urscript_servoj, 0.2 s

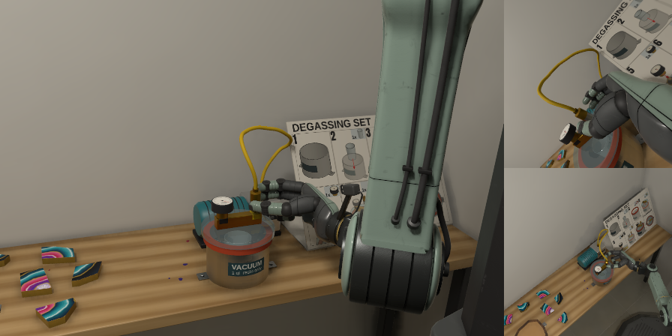R joints 50 -10 81 98 -62 -22, 504 -123 161, 67 74 -5, 74 -67 1, 40, tips 19 25 149, 31 85 150, 9 85 150, -13 48 79. Torso joints 791. Camera -235 414 578, 77 -53 -36, -56 -83 3
servoj([0.8695, -0.1741, 1.4145, 1.7136, -1.0749, -0.3915])
rq_move(166)
set_thumb([0.019, 0.025, 0.149])
set_index([0.031, 0.085, 0.150])
set_middle([0.009, 0.085, 0.150])
set_ring([-0.013, 0.048, 0.079])
set_torso([0.791])

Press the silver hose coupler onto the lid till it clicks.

servoj([0.8643, -0.1867, 1.4412, 1.7080, -1.0681, -0.3762])
rq_move(170)
set_thumb([0.019, 0.027, 0.149])
